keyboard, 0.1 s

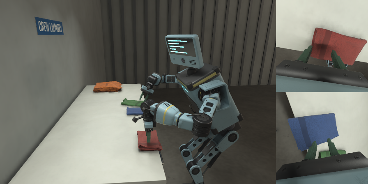R 31 577 1631, -45 88 -14, -88 -47 -5, 36. L 50 609 1023, -1 100 3, -5 -3 100, 64. Base. Camera 1489, -1 29 96, 100 2 0

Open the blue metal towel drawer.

L> r11 w2 x4
